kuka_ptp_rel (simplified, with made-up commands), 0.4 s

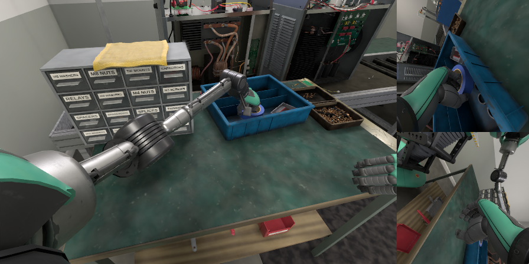R joints 44 50 -34 88 -75 87 65, 488 -210 127, 41 33 -85, -62 79 1, 29, tips 15 25 124, 21 68 125, 4 69 125, -12 69 121, -27 71 109. L joints 61 12 -38 47 37 -56 -37, 713 156 71, 27 31 -91, -69 72 4, 9, tips 16 -35 124, 22 -59 126, 4 -59 125, -12 -64 121, -28 -55 109. Torso joints 360. Camera 89 38 512, 66 34 -66, 45 -89 -1

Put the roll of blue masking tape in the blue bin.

R: GRIP(29.1)
L: PTP_REL {A1 -0.73, A2 -1.80, A3 -0.47, A4 -5.16, A5 -0.40, A6 4.05, A7 -1.67}
L: GRIP(0.0)
